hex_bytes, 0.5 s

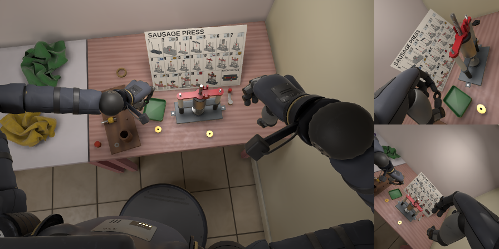R 143 517 173, 0 100 0, -35 0 94, 33, tips 15 23 125, 24 71 125, 6 71 125, -10 41 66, -22 39 59. L -154 904 338, 0 100 -1, -55 -1 -84, 7, tips 18 -31 107, 18 -60 108, 6 -45 63, -10 -42 56, -22 -42 51. Base. Camera 1869, 0 96 27, 100 0 0

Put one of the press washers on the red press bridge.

800800800800800800A8C800800800800800800800800800800800800800800800B9048C6C0800800800FFF800800800800800800800800800800800800800800800800800800
